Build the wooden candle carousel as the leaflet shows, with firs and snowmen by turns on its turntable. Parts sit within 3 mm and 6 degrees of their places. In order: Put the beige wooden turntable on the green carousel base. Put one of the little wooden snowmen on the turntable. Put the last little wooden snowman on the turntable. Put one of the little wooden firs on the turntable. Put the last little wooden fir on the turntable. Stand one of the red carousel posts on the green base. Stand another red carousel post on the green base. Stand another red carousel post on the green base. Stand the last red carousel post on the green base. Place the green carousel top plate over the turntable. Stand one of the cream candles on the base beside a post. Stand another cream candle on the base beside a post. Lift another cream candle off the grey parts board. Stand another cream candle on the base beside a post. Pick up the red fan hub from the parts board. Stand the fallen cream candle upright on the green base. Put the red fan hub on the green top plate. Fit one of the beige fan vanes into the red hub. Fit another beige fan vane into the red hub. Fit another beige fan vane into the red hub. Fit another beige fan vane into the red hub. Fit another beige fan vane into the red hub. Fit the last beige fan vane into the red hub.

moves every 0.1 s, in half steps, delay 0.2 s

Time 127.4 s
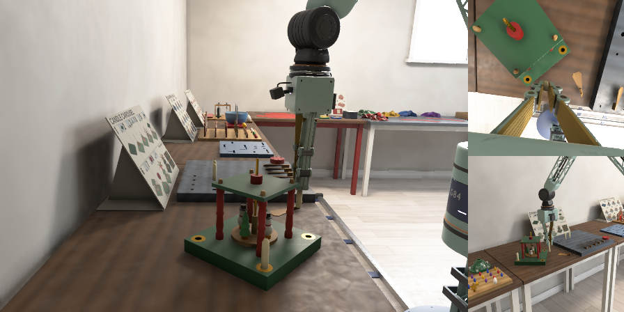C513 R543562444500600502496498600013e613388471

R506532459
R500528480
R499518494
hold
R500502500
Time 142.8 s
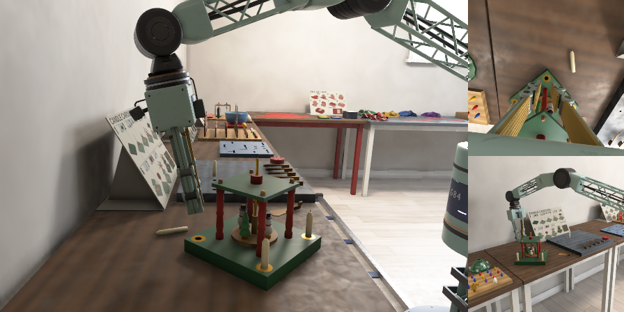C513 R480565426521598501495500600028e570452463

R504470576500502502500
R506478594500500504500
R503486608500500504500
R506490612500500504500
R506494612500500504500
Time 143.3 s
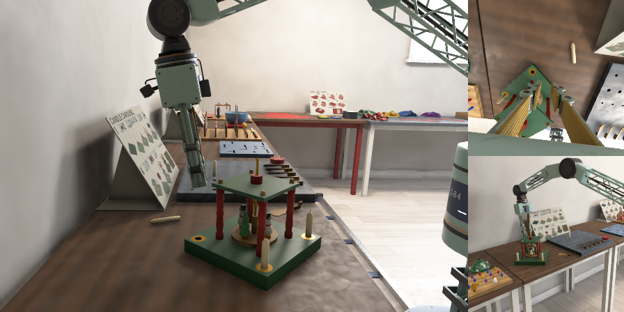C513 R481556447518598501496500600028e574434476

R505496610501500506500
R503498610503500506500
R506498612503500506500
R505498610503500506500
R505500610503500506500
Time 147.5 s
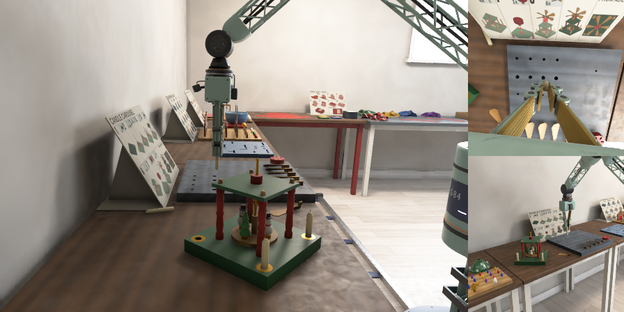C513 R490562536499600500508500600013e585408527

R530494398498538498500
R530494402498538498500
R526498405498538498500
R526500405496536498500
R526500401496536498500
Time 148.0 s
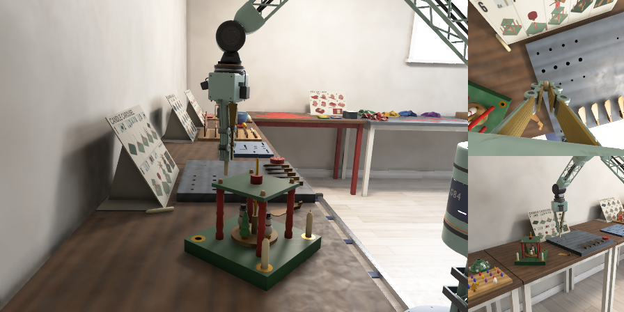C513 R498560508499600501541499591013e590402511

R530500398498538498500
R529504396498538498500
R529508396498534500500
R528514401498530500500
R527520409498524500500
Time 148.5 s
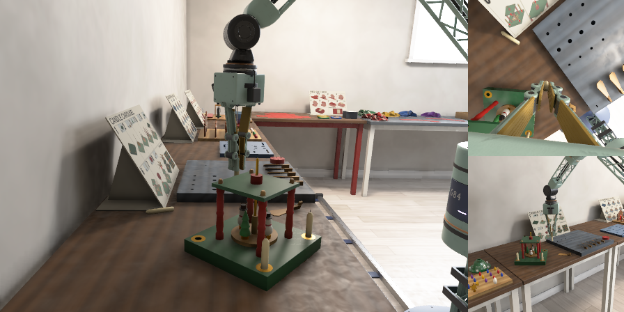C513 R506560479500600501573500569013e595399492

R519528432496518498500
R513532454496512498500
R506530479
R501520494498502500500
R498510500
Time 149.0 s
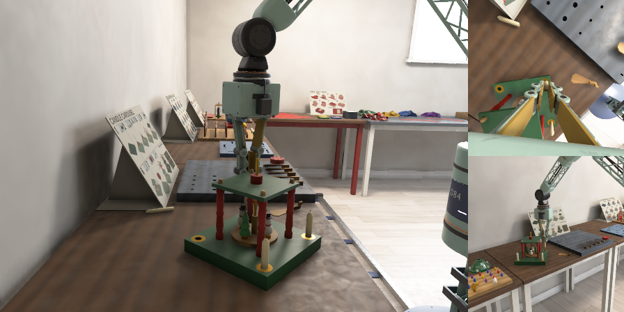C513 R511566461500600501584499555013e595402483

R500504500
hold
hold
hold
R500504500498500500500
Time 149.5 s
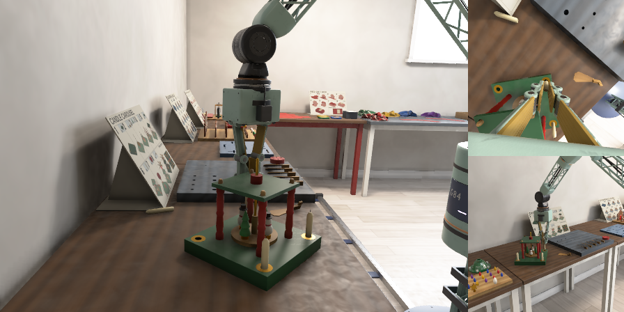C513 R511569460500600500584500554013e594403482

R498508502496500498500
R498510502
R498510502
R500510500
R500510500
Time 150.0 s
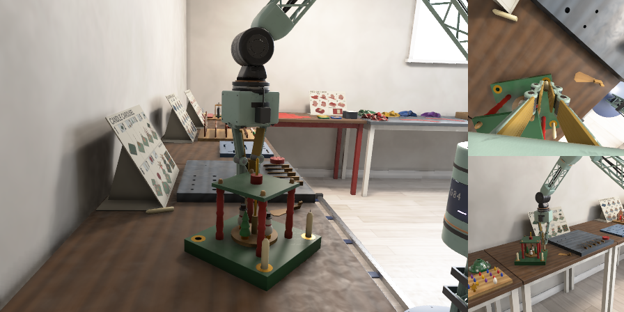C513 R511571460501600498584500554013e592404483

R500510500
R500510500
R500510500
R500510500
R500508500
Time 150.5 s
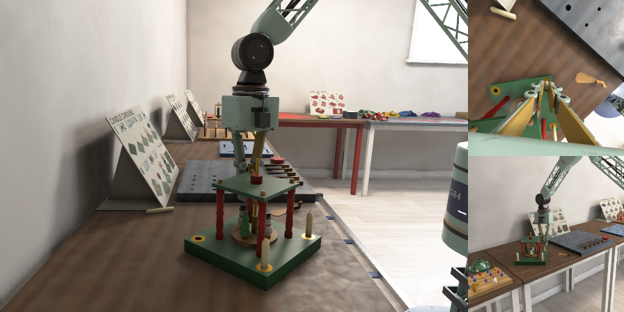C513 R511574460501600498584500554013e591406483

R500510500
R500510500
R500510500
hold
hold
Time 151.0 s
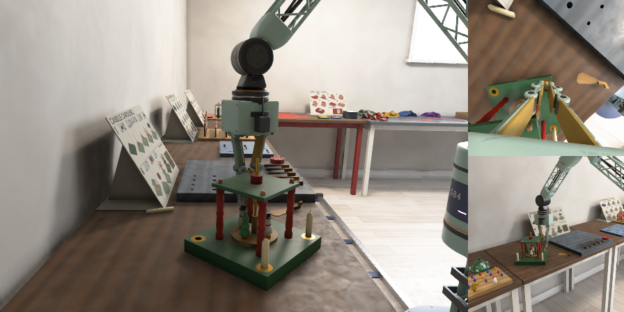C513 R511576460501600498584500554013e590407482

hold
R500502500500500500540
R500502500500500500540
R500502500500500500540
R500500500500500500540
R500500500500500500540
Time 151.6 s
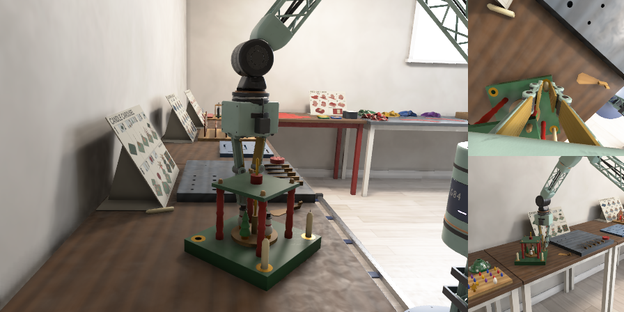C513 R511577460501600498584500554033e590407482

R500500500500500500529
hold
hold
R500492500
R500482500
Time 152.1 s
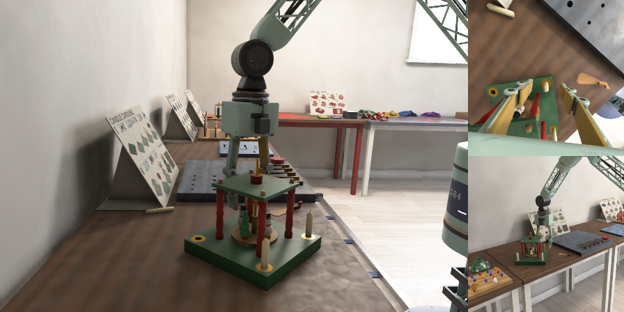C513 R511576460501600498584500554076e590407482

R500464500
R500450502
R503446514500498500500
R510456535500494500500
R517470563500490498500
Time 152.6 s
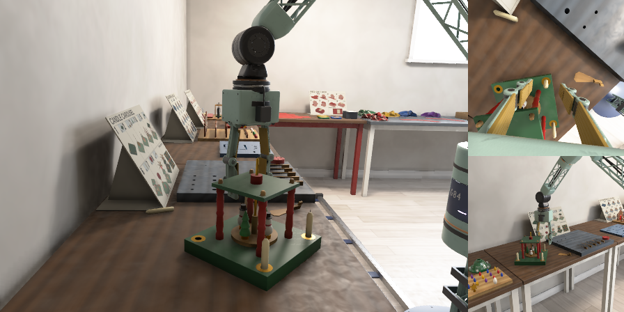C513 R511567461500600498584501554076e595401484

R525478588500486498500
R527486602500484500500
R529494608502482500500
R529498610502478498500
R529500610502476498500
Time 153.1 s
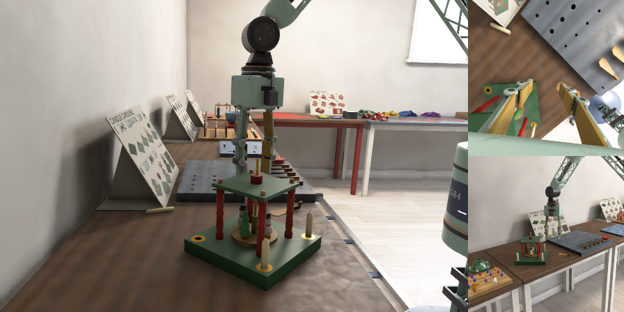C513 R517561484499600498576502565076e600393498

R529500610504476498500
R529502610504474498500
R529502610504474498500
R530502612504474500500
R529504610504472500500
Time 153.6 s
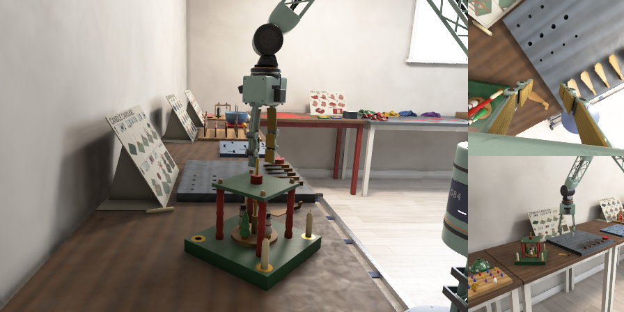C513 R525562513500600498559502581076e603388515

R529506610504472500500
R529506610504472500500
R529506610504472500500
R529506610504472500500
R527508610504474500500
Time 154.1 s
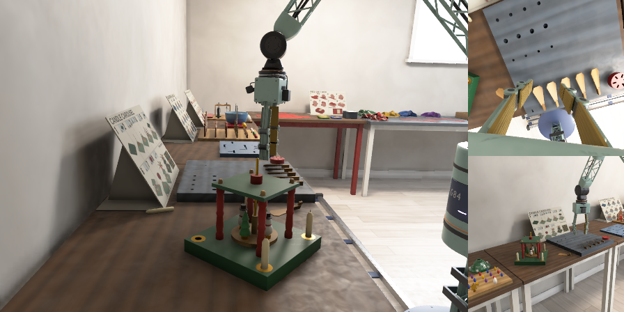C513 R534563542500600498535502594076e607386532

R529508610504474500500
R529510610504476500500
R529512610506478499500
R529512610506478499500
R529516604504480498500
